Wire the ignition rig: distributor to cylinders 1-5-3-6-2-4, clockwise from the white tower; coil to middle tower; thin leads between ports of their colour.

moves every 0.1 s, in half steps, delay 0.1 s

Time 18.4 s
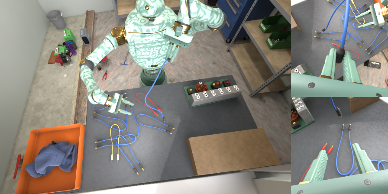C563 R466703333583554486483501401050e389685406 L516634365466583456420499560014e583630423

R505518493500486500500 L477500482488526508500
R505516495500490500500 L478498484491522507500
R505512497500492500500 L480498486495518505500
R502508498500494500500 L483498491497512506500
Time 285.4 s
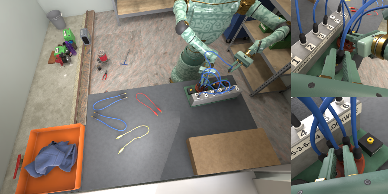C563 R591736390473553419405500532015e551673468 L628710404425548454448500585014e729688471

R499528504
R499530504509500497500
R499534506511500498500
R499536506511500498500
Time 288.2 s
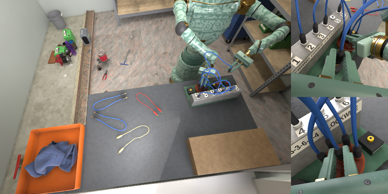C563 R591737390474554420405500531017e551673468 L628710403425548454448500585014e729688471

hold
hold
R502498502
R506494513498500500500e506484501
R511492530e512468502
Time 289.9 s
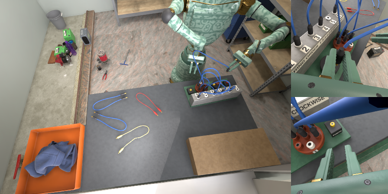C563 R571730415480570432402491519023e525654479 L625710405423547457451499587014e728689470

R515498505491502492500 L505496507 B500500500
hold
hold
R496496497491498484500
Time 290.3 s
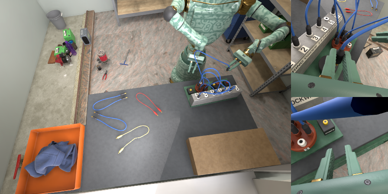C563 R570730416473572436404481519023e528653478 L625709406423547457451499587014e728688470

hold
hold
hold
hold
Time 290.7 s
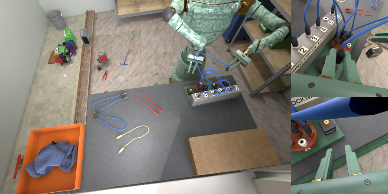C563 R570730416475572435403483518023e527653478 L625709406423547457452500587014e727688470

R499494504494496487500
R505496509498490487500
R506498511502486488500
R507498509502484488500
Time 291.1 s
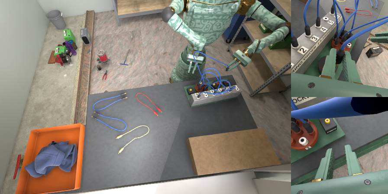C563 R571731416478573436403483515023e526653479 L625709406423547457452500587014e727688470

R508500510502484488500
R508500512504484490500
R508500512504484490500e473502514
R508500510504484490500 L504500499
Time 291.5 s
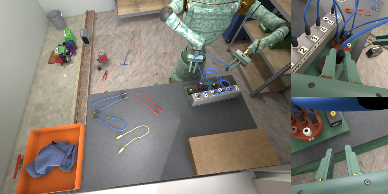C563 R572732419486578439401484502023e523653480 L625709406423547457451500587014e727688470

R507502509506484491500
R506502511506484491500
R506500511505484493500
R506500511507484495500
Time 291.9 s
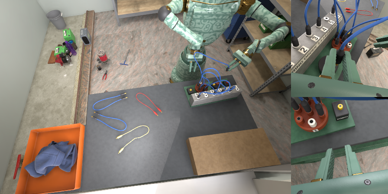C563 R574733421494582443402486490023e520653482 L625709406423547457451499587014e727688470

R506500511507484495500
R504498513507484495500
R502498513507484495500
R500498512507484495500
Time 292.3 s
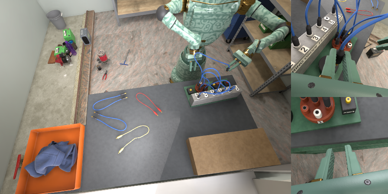C563 R575733423502585448403488477023e517653484 L625709405423547457451499587014e728688470

R500498512507486497500
R500496514507486497500
R498496514509486497500
R498498514509486497500
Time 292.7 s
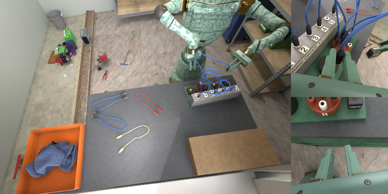C563 R575733426508588454407491465023e514653486 L625709405423547457451499587014e728689470

R498498512508486499500
R498498512508486499500
R498498514507486497500
R498498514507486497500
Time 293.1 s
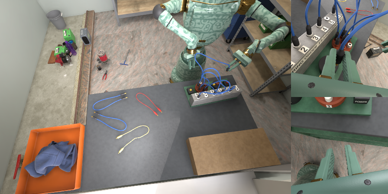C563 R575733429513591461411494455023e512653487 L625709405423547457451499587014e728689470

R498496514508486499500
R496496513508486499500
R496496513508486499500
R496496513508486499500
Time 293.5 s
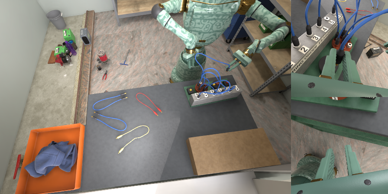C563 R574732432517593469417497445023e510654489 L625709405423547457451499587014e728689470

R496496511508486499500
R496496513508486499500
R496498510506490499500
hold
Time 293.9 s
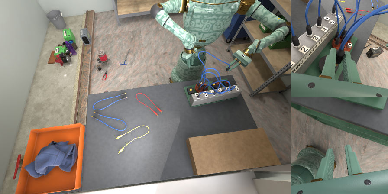C563 R573731435521595477423501436023e508654490 L625709405423547457451499587014e728689470

hold
hold
R497500504
R493500505
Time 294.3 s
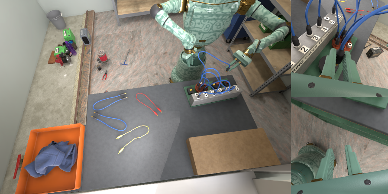C563 R573732435522595478424502435023e508654490 L625709405423547457451499587014e728689470

R491502505
R491502507
R491502507500500502500
R491502507
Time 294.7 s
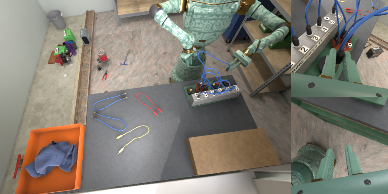C563 R571732436521595478424502435023e507655491 L625709405423547457451499587014e728689470

R491502507
R491500507
R491500507
R491502505
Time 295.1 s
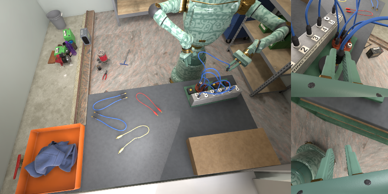C563 R569733437521595478424501435023e505655493 L625709405423547457451499587014e728689470

R491502505
R491502507e495496507
R491502507e495496507
R491502507e495496507
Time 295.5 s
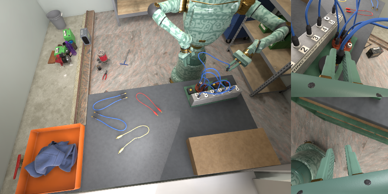C563 R567733438521595478424501435023e504655494 L625709405423547457451499587014e728689470

R489500506e492498509
R489500506500500502500
R491502507
R491502507
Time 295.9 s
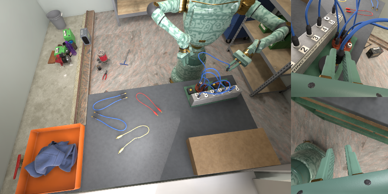C563 R564734439520595478424501435023e502654496 L625709405423547457451499587014e728689470

R491502507
R491502505
R491502505498500500500
R491502507
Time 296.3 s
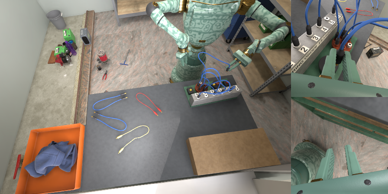C563 R562734440520595478424500435023e501655497 L625709405423547457451499587014e728689470

R491502507
R491502507e491510507
R491500505e488512508
R493500505e488512508
